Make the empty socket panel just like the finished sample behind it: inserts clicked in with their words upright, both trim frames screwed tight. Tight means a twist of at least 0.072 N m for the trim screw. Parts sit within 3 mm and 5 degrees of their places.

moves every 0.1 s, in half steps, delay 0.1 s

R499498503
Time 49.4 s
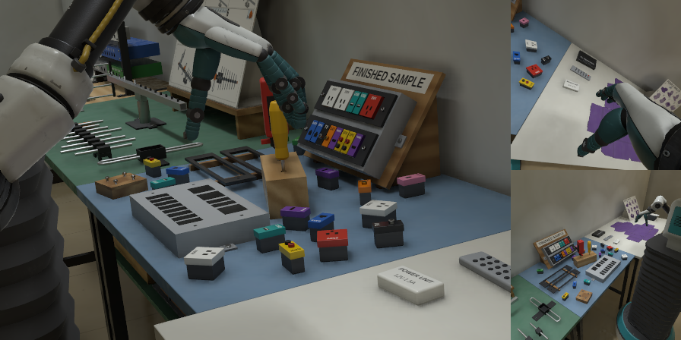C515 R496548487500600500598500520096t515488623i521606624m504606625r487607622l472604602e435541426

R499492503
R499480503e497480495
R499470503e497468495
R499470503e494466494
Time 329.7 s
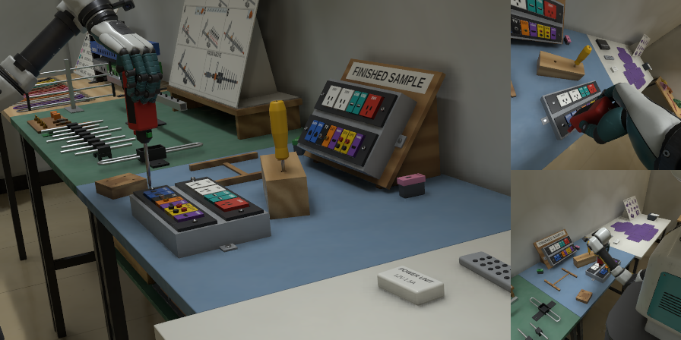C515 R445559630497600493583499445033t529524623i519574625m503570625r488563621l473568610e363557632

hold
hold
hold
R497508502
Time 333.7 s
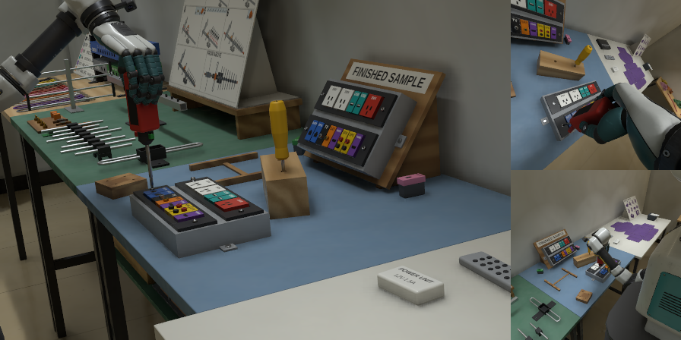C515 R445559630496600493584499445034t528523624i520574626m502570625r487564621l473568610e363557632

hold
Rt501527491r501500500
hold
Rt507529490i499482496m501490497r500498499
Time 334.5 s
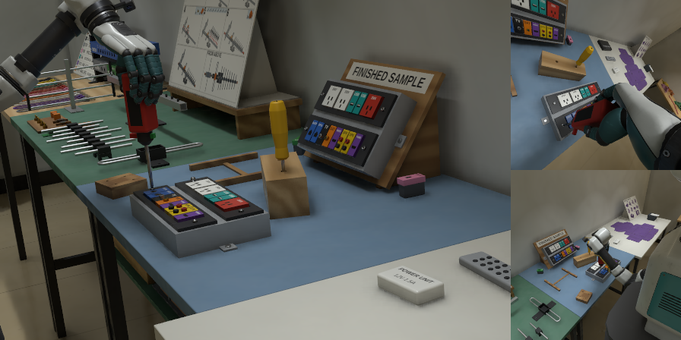C515 R445559630496600493585499447037t517521624i522572625m504574625r487564621l473568610e363557632

hold
hold
Rt513531489i498484496r501500500
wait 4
R497502502499486503500
R498496504499468503500
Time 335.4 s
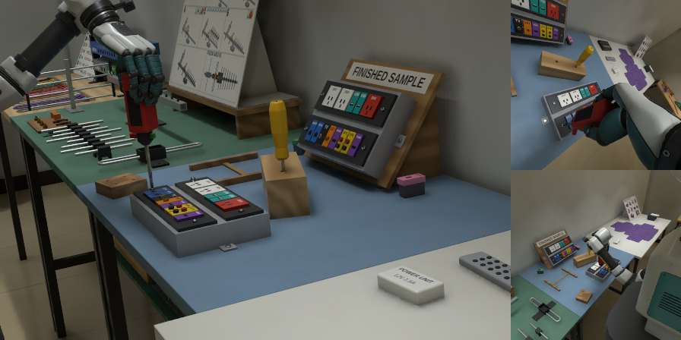C515 R445559630496600493585499448037t518521624i521572625m503574625r488564621l473568610e363557631

R498494504500462500500
R498492504500466500500t509529490m500489497r499502501
R498486504500474500500i499482496r499505501
R498480504500482500500t504526492
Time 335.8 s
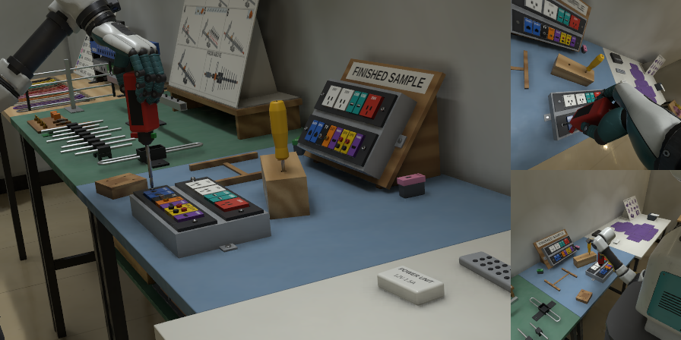C515 R445559630497600492596500472034t527523623i520574626m503572625r487562621l473568610e362558625

R498478504500488500500t503525492m500492497r500502500
R497478502499490498500t501522494i500482496r501496499
R497480502501488497500t499520494i500484496m501494498r501497499
R495482503502488499500t487518496i501485497m502496499
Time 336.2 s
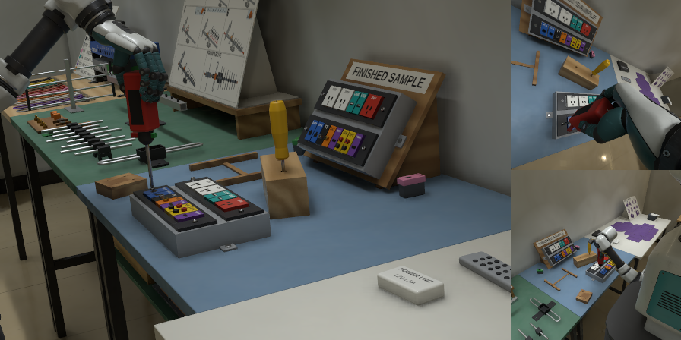C515 R446557630498600491598500481033t532524623i520574626m502569625r488564621l473568610e362558623

R497496502501492502500t485516496
Rt488518496
Rt496522494i500487497m501494498
Rt501525493m501493498
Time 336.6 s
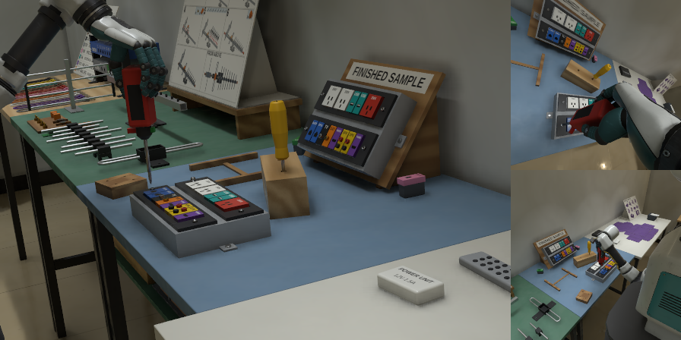C515 R445557630498600491599500486036t521520624i521572626m503572625r488566621l473568610e363558621

Rt502525493
Rt503527492i499486497r500497499
Rt502529491i499484496m500492497r500497499
R496496500i499483496
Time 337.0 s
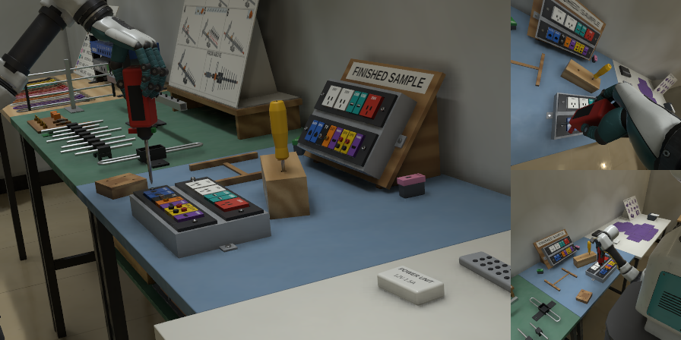C515 R445557630498600491599501486036t524522624i521573626m504571625r488566621l473568610e363558621

Rt500527492
R497494499
R498494501
Rt499525492m500493498
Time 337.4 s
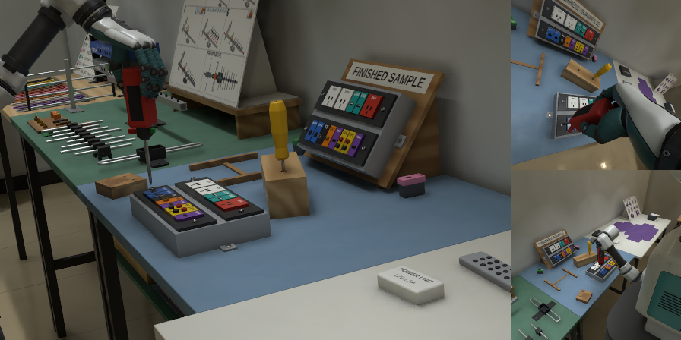C515 R445557630498600491599501486034t527523624i520573626m503571625r487564621l473568610e363558620

Rt499524493i500483496r500499500
R506488506499504498500
R521476511499516498500t498523494i500484496m501495499
R546474521499534498500t498522494
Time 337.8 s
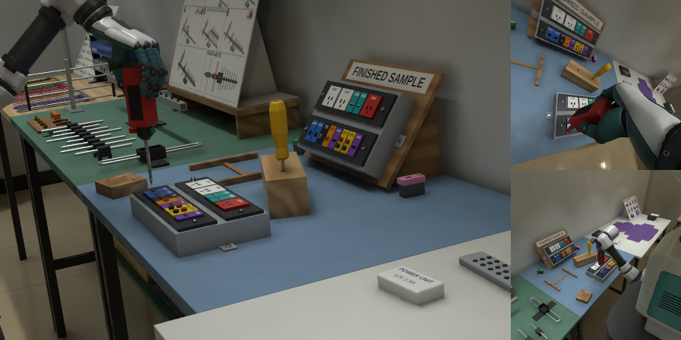C515 R446556630498600491599500484034t528523624i520573626m503570625r487563621l473568610e365557623

R573482535499554498500
R577494538497556499500t499521494i500485496
R561500531497544499500
R536502518499528498500
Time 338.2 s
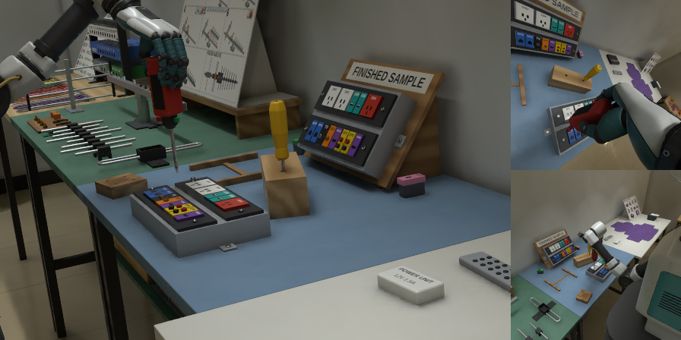C515 R458554635496600491590500456034t529523624i520573626m503570625r487564621l473568610e374551636

Rt498524493i500483496m500494498
R498494501t498525492i500482496
R496494500499500498500t498527492i500480496m500492498r500498500l500498500
Rm501492498
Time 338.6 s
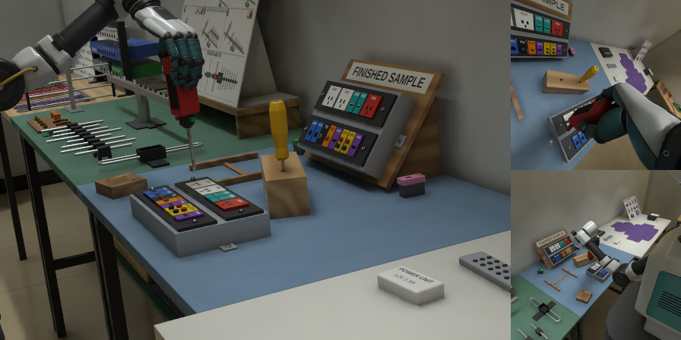C515 R463555637495600492583499445033t530523623i520574626m503570625r487563621l473568610e378548640

hold
Rt497523493i500481495m501494498
Rt496519495i500484496
R496494500t494515497i500486497m500496499
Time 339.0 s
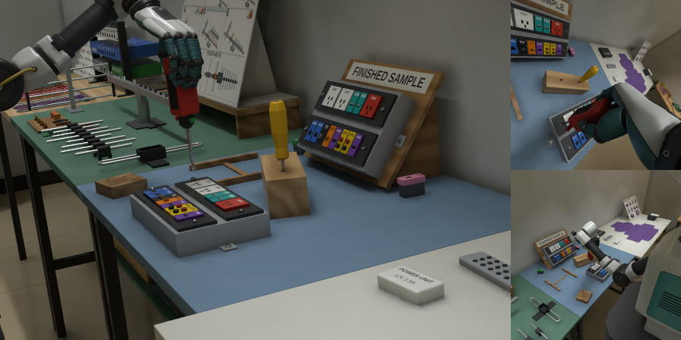C515 R463555638496600491583499445033t531523624i520573626m503569625r487562621l473566610e378548640

R493496497t493514497i500487497
R492500495
R495504496t495514497i500489498m501497499
R497506499t498518496i500488498m501496499
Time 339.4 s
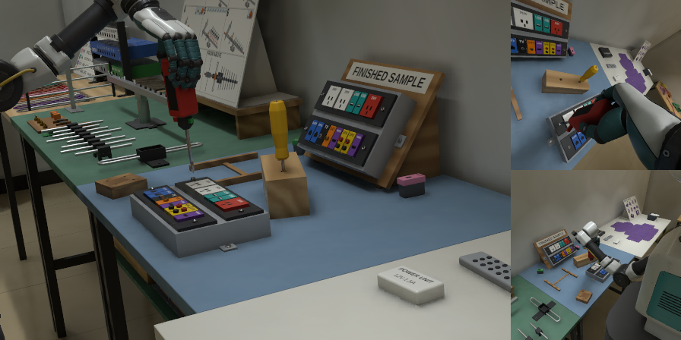C515 R462556637496600491583499445035t527521624i520572626m503570626r487562621l473566610e377549639

R498506501498500501500t499522494i500486497m501495498
R497506502t499523494m500494498
R497508502t499522495
R497510502
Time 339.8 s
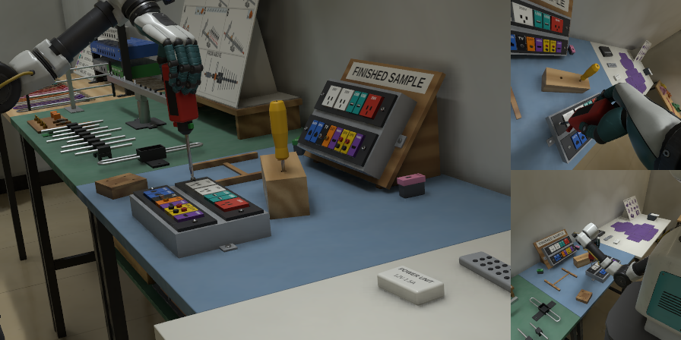C515 R463558637495599490584499445034t528522624i520573626m503570626r487562621l473566610e376549639

R496514500
R496518500t498520495m501495498
hold
hold
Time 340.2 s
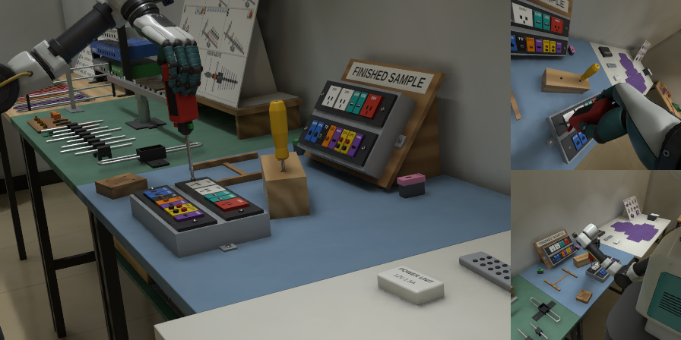C515 R462558637496600491583498445034t529522624i520573626m503569625r487562621l473566610e376549638

Rt497523494i500484497m500495499
Rt498526493i500482496m500494499r500499500
hold
Rt498525493m501494498
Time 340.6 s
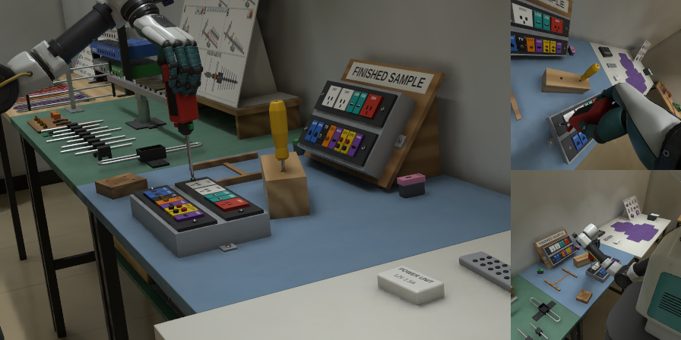C515 R463558637496600491583498445033t530523624i520573626m502569625r487562621l473566610e376549638

Rt497523494i501482496
hold
Rt496521495i500484496m501495499
Rt496520495
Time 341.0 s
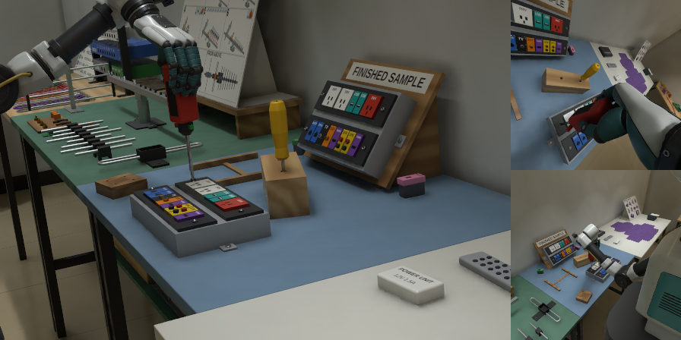C515 R463558637496600491583498445033t530523624i520573626m503569625r487561621l473566610e376549638

hold
hold
Rt496522494
hold
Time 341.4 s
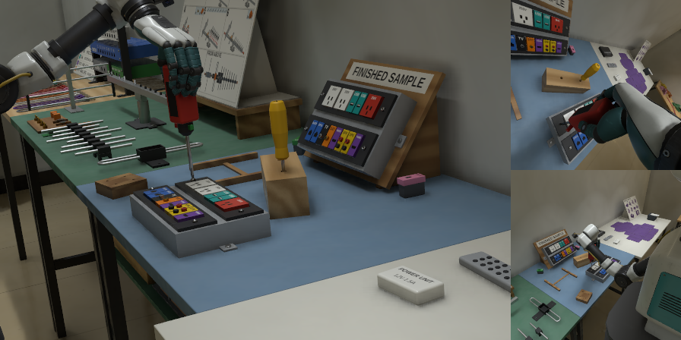C515 R463559637496600491583498445033t530523624i519573626m503569625r487561621l473566610e376549638

Rt496523493i501483496
hold
hold
Rt496524494i500482496m500494498
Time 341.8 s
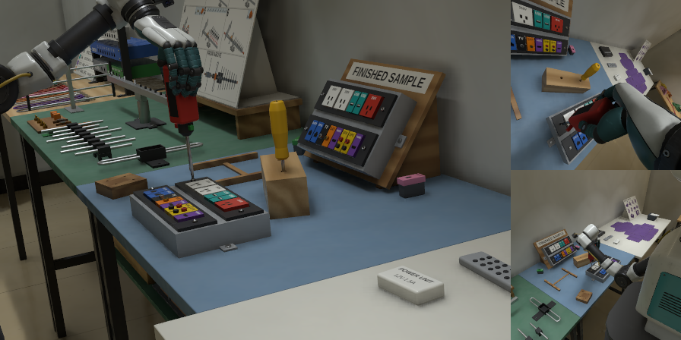C515 R463559637496599491583498445033t530523623i520573626m503569625r487561621l473566610e376549638

hold
R497510502
Rt496523494
hold
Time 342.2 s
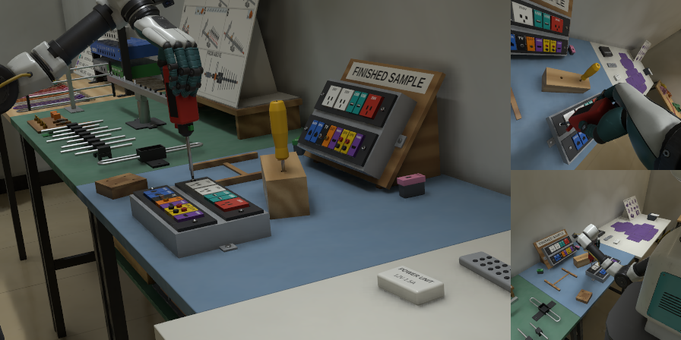C515 R463559637496599491583498445033t530523623i519573626m502569625r487561621l473566610e376549638

hold
Rt496522495i501483497m501495499
hold
hold
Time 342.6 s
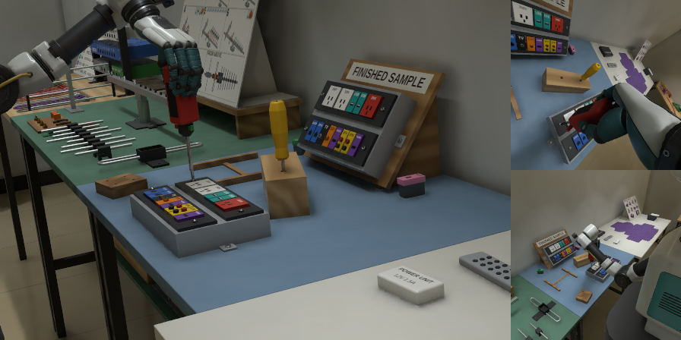C515 R463559637496599491583498445033t530523624i520573626m502569625r487561621l473566610e376549638

Rt496520495i500484496
Rt496518496i500485497m500495499r501500500
Rt496517496i500486497m500496499
hold
